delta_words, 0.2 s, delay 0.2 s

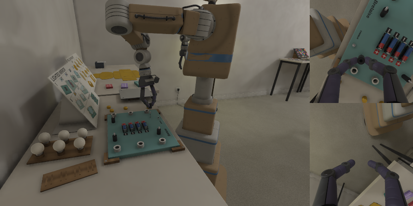R 240 255 1378, 0 100 0, -67 0 -74, 29, tips 0 -23 146, 0 23 147. L -22 327 754, 15 98 -15, -70 0 -72, 11, tips 0 14 145, 0 -14 146. Base. Camera 425, 0 39 92, 100 -1 0

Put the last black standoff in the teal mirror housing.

R right 0 close 1t500500500i500500500 L down 17 away 2 close 11t500488495i500518493 B500500500
